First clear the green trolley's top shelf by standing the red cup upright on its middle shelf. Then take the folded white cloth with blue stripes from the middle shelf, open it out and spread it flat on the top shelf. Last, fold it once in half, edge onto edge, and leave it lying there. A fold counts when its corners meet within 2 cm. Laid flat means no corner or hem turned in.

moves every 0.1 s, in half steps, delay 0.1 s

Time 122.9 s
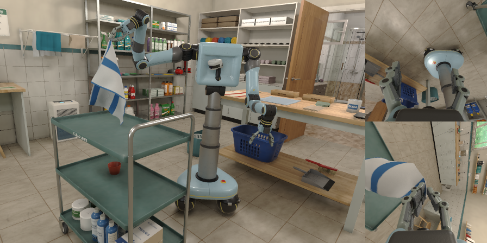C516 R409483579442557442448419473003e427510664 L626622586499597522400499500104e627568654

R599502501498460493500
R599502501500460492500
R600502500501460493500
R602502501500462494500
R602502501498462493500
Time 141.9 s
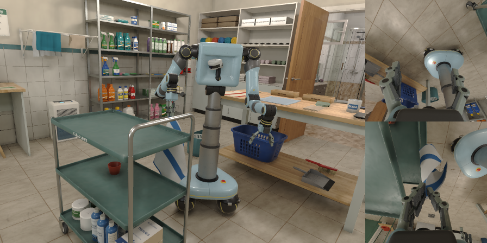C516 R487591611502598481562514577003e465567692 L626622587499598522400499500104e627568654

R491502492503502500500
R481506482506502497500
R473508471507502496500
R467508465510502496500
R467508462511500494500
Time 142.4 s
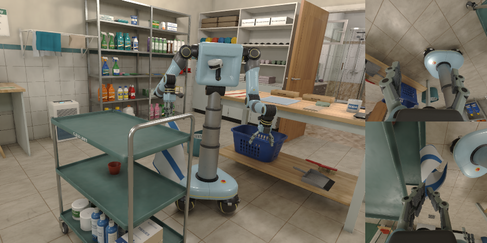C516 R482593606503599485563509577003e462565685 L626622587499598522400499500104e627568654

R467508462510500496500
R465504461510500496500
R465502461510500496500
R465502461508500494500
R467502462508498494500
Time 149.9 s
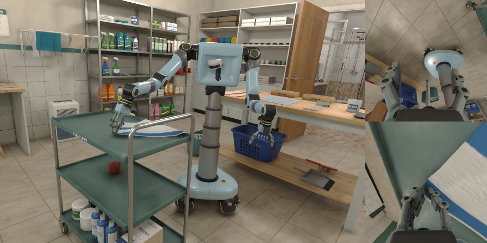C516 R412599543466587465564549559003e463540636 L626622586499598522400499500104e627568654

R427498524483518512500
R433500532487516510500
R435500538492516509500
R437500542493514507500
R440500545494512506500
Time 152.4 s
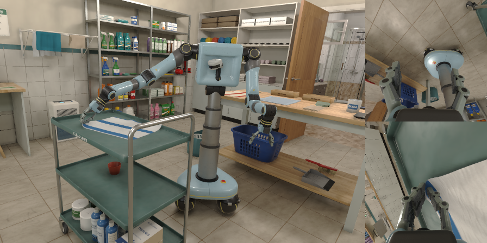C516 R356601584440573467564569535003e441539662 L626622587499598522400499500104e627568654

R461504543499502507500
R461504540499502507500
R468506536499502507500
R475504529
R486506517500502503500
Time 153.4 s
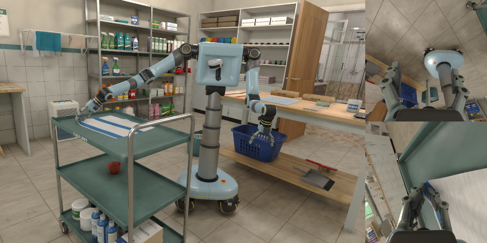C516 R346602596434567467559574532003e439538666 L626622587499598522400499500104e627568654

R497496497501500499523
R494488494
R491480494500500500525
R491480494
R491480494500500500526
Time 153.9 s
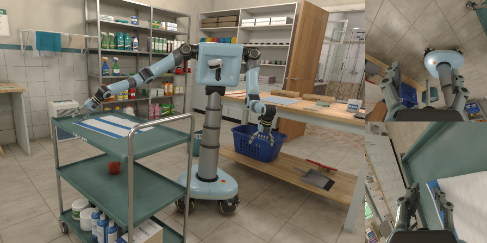C516 R344599595434568467560573532042e438536664 L626622587499598522400499500104e627568654

R491480494
R490480496499500501520
R491482497
R494486497
R496492499
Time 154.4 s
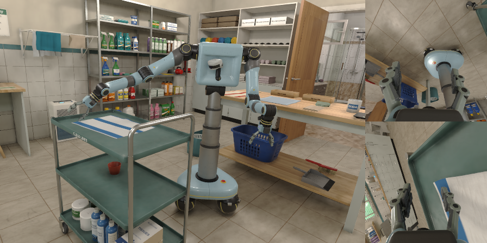C516 R342594593434567467560574531068e437533662 L626622587499598522400499500104e627568654

hold
hold
hold
R523488500508494497500
R549474498514486494500
R574462499520480491500
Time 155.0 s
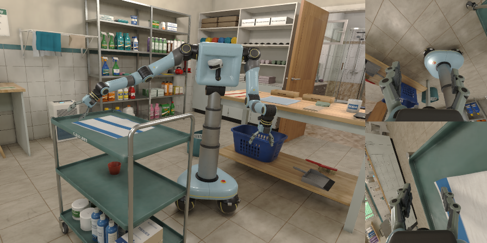C516 R344592593436570468559572536068e435534669 L626622586499597522400499500104e627568654

R588458499524476487500
R595464497527472487500
R593472496524470487500
R586480494520468488500
R578486495517464491503
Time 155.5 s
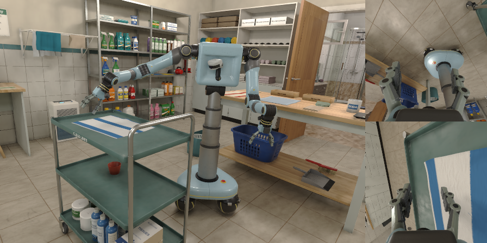C516 R368583592450581470553556563068e429527682 L626622587499597522400499500104e627568654

R575494495514464491500
R576496493514464491500
R578496492514464491500
R576496493514464491504
R576496493514464491500
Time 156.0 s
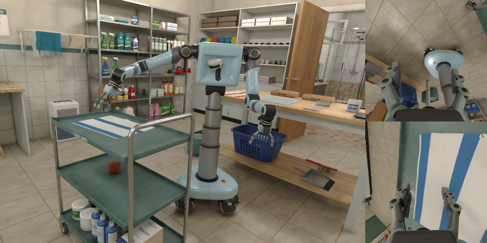C516 R386581590465588467534545583071e426523685 L626622587499598522400499500104e627568654

R578496492514464491500
R578496492514464491500
R579496493513464490500
R576496493511464491500
R576496493513464493503
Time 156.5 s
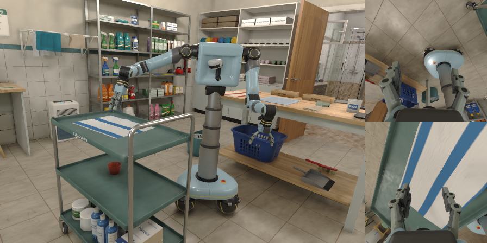C516 R409580588484594470504531595072e428526683 L626622587499598522400499500104e627568654

R576496493514464491500
R576496493514464491504
R576496493513464493500
R576496493514464494500
R576496493514466494500
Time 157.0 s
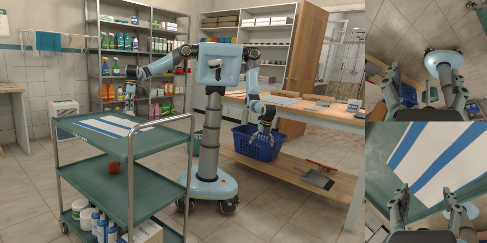C516 R429580586499598479473519594076e436538675 L626622587499598522400499500104e627568654

R573498493513466493500
R562498496511470494500
R547496498508478494500
R527498498506488497500
R508500500
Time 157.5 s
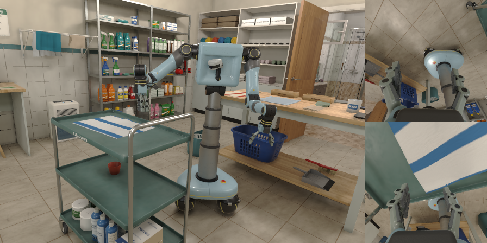C516 R446579584508599490450512586076e445546666 L626622586499598522400499500104e627568654

hold
hold
R482510519500494500503
R462520539501488501500
R441530557503482506500
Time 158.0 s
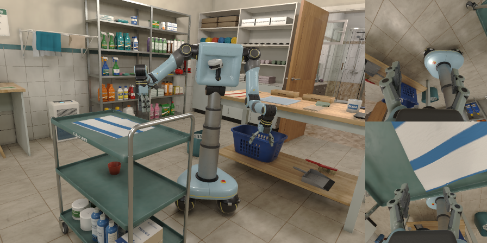C516 R445580586508599492448511584077e444545667 L626622586499598522400499500104e627568654

R432536567503478506500
R429538570504476504500
R428536572506476506503
R428536572504476507500
R429536570504476507500
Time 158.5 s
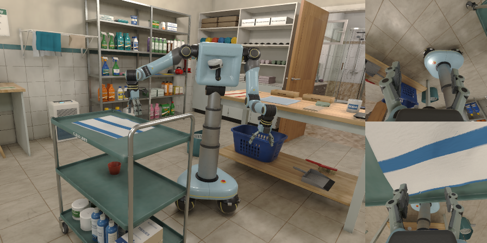C516 R425591605504600497429505571082e427526688 L626622587499598522400499500104e627568654

R434540565504476504500
R443542556504480504500
R464540534501488504500
R486536514
R499530504
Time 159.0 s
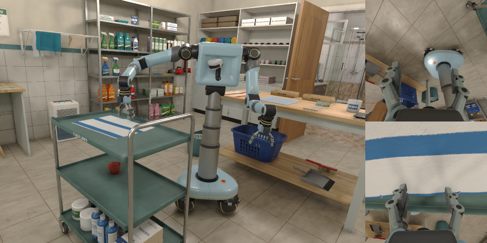C516 R411602619500600500418500557082e425519693 L626622587499598522400499500104e627568654

R500522500
R501512499
hold
hold
R501506501501500499509
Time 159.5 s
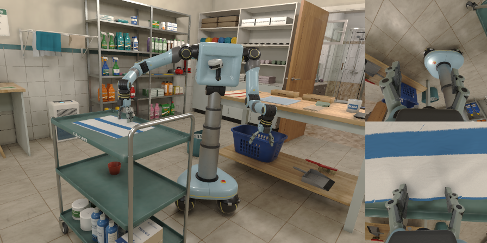C516 R411605619499600500418500558082e426523693 L626622587499598522400499500104e627568654

R501504501500500500516
R500504500
R500504500
hold
R501496501
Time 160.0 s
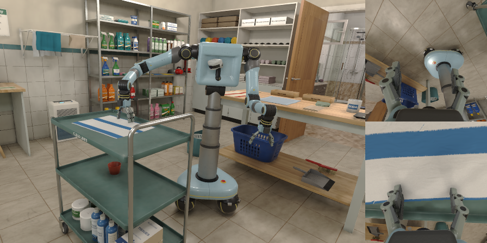C516 R411606619499600500418499558099e426524693 L626622587499598522400499500104e627568654

R499468501
R497434503
R501434501
R506466500501500499500
L500500500
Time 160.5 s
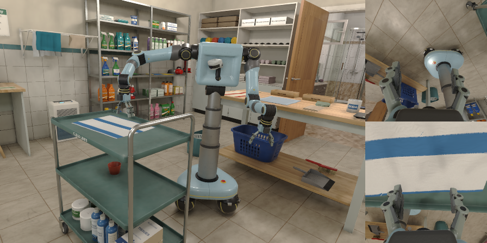C516 R411595619499600500418499557099e421501689 L626622587499598522400499500104e627568654

hold
R499498501
hold
hold
R507496482500500500497
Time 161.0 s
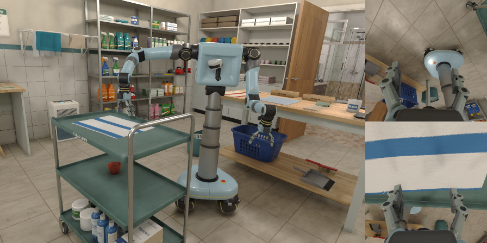C516 R411595619500600500418500558099e421501689 L626622586499598522400499500104e627568654

R514494460500502500500
R525492437500502500494
R533488417
R544482403499502501496
R548478402
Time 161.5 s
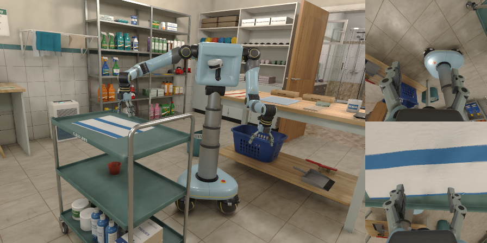C516 R416592604500600500419500559090e433535679 L626622587499598522400499500104e627568654

R551474404499500501497
R552470406
R552466409499500501496
R552466409
R547470417
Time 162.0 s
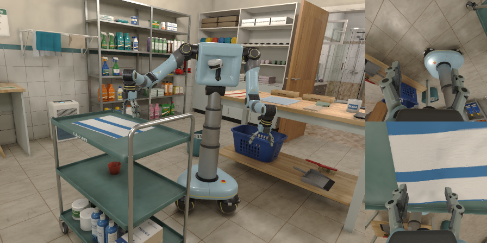C516 R430585579500600500419500559080e452544651 L626622586499598522400499500104e627568654

R540476433
R526484456
R511492480
R503496497500500500497
hold
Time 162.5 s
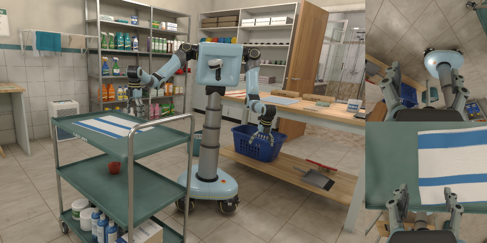C516 R437581566500600500419500559080e460541640 L626622586499598522400499500104e627568654

hold
R500500500
hold
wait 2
R499504501 L501504501
R499518501e499520501 L501518501e499518499
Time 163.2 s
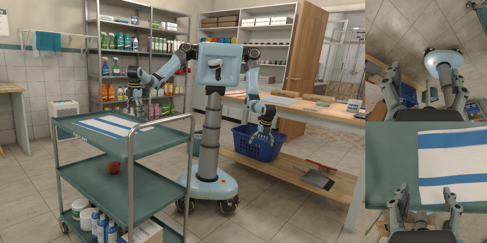C516 R437581566500600500419500559077e460541640 L626622586499598522400499500104e627568654

R500536503e499538501 L499536501501500499500e499536499
R501548501e499548501 L499548501e499546499
R500548500e500546500 L500548500e500544500
R500546500e500544500 L501544501e501544501
R500534500e497542500 L500534500e500544500
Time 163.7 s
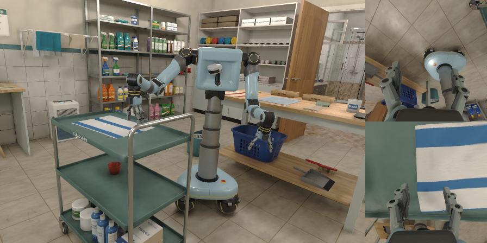C516 R437592566500600500419500559077e459551641 L626633587500597523400500500104e627577654

R500516500e496532499 L500518500e500536500
L500504500
hold
hold
hold
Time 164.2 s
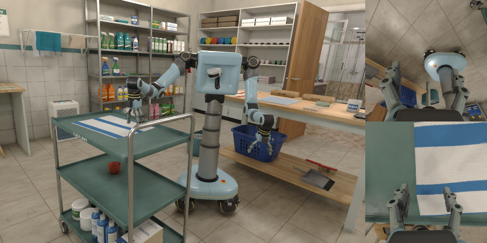C516 R437595566500600500419500559077e459557640 L626637587500597523400500500104e627584654

L500500500
R501508501
R501516501499502501500
R501524501500502503500
R501528501501502501500
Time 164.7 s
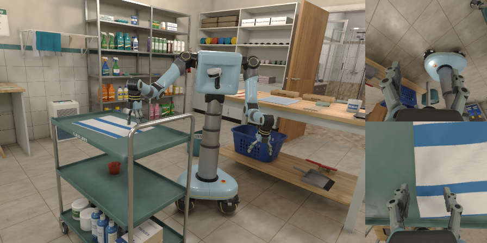C516 R437599566499600500420499560077e459558641 L626637586500597523400500500104e627584654

R501530501501504501500
R501528501
R501524501500502500500
R501518501500502500500
R501510501
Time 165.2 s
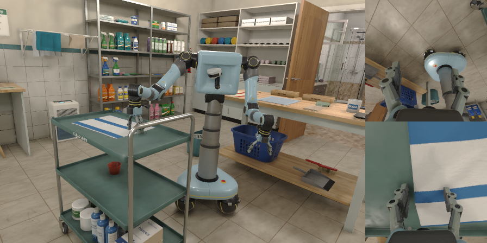C516 R438605566498600501422498562077e461560641 L626637587500597523400500500104e627584654

hold
hold
R494504506500500500485
R489502511500500500469
R485502513501500501500
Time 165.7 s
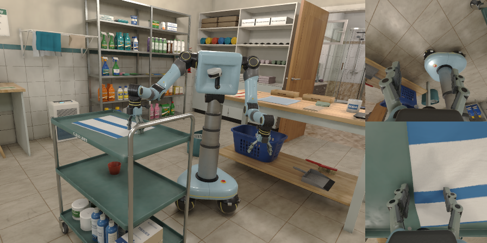C516 R437605567498600501422498562070e460560642 L626637587500597523400500500104e627584654

R483502514501500501461
R483504514
R483506514501500501490
R487506513501500501490
R485506513501500501490
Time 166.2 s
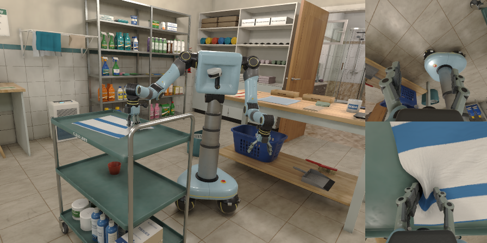C516 R433604570497600502422497562035e458560644 L626637587500597523400500500104e627584654

R483508514500500500490
R483508514500498500490
R489508511501498501490
R494508506501500501490
R499508501501500501492
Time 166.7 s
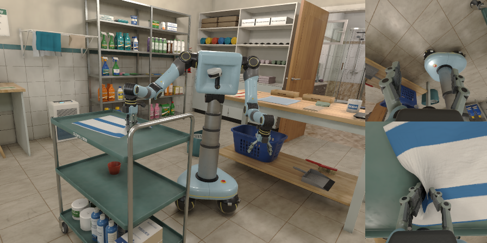C516 R430605572497600502422497562011e455559646 L626637587500597523400500500104e627584654

R499506501500500500494
R500506503500500500500
hold
hold
hold
hold
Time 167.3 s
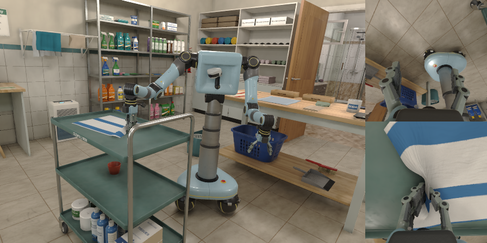C516 R430605572497600501422497562004e455560646 L626637587500597523400500500104e627584654

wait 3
R510504490
R522500477500498497500
R533496463499496496500
R539490457497496497500
R543488456497496497500
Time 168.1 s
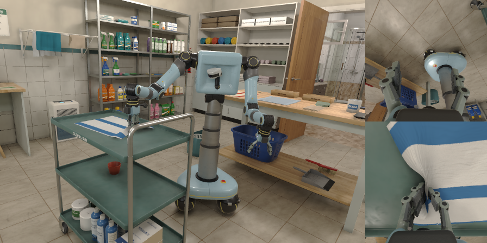C516 R436604565499600501420499561004e461558640 L626637586500597523400500500104e627584654

R546488458
R546484461497498497500
R542478468496500496500
R521466487490500487500
R497454503483500478500
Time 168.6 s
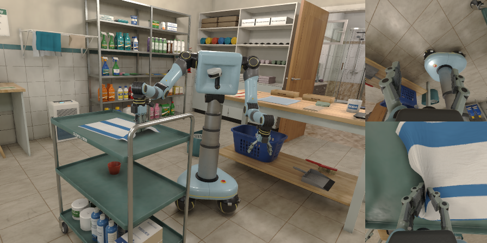C516 R447598556504600497420505559004e466556633 L626637586500597523400500500104e627584654

R476456519478500471500
R466464526477500469500
R459470530480500472500
R455474532481500473500
R452482535483500475500
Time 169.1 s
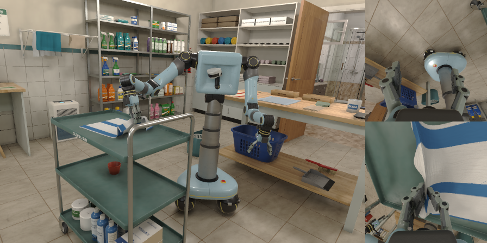C516 R438589562529593478425536555004e448553648 L626637586500597523400500500104e627584654

R452488537486500480500
R452492537487500482500
R451494536488500483500
R450494538491500489500
R450496538494500492500
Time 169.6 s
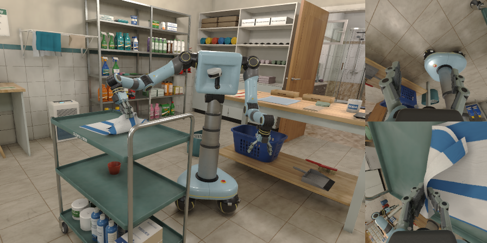C516 R425587572543584468432554550004e436547661 L626637586500597523400500500104e627584654

R451496536496500493500
R451496536496500496500
R451498536497500497500
R452502537499500496500
R452506537499500496500
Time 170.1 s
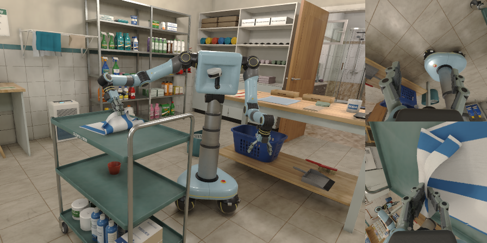C516 R413587581547581465435559548004e432542666 L626637587500597523400500500104e627584654

R451506536497500497500
R459506530
R469504523499500499500
R483502512
hold
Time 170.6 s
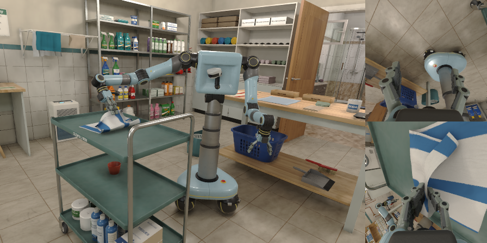C516 R402588589549579463437562547004e430538666 L626637587500597523400500500104e627584654

hold
hold
hold
hold
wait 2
R492506506499500504500
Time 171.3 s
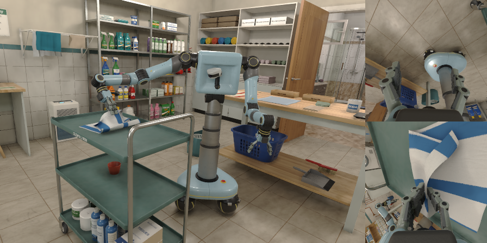C516 R402588589549579463437561547004e430538666 L626637586500597523400500500104e627584654

R485514510496498507500
R479520513495498511500
R475524515495500514500
R473526516495500514500
R473526516495500514500
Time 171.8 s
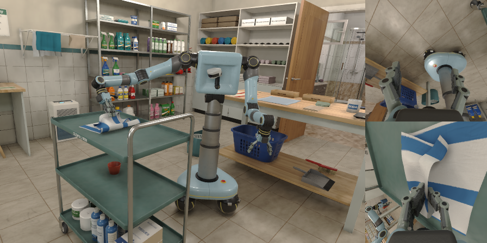C516 R396594592541582460430556544004e429539671 L626637587500597523400500500104e627584654

R475530515497500517500
R478532512502500518500
R483528509504500515500
R489522506503500511500
R496512504502500507500
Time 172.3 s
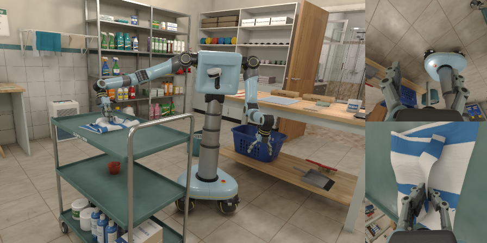C516 R390602595529587461423546544004e429540674 L626637586500597523400500500104e627584654

hold
R499498501
hold
hold
R497496503503502503514
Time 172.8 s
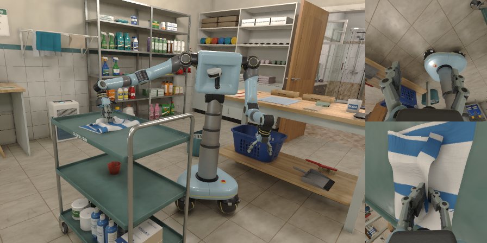C516 R390602596528588461422544544004e429540675 L626637586500597523400500500104e627584654

R493492507504502507532
R490490507504502507500
R489492509506502506500
R485496510507502510500
R479500516510502513500
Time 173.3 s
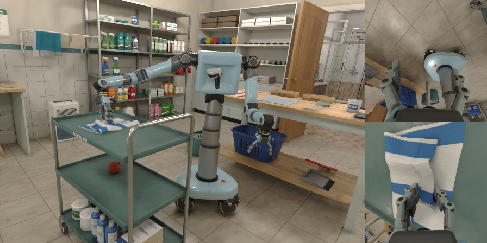C516 R387601597521591465420537548036e427538677 L626637586500597523400500500104e627584654

R471502524514504514500
R466498526517504517500
R471484522521504518500
R482466513524502518492
R504452496524502515500
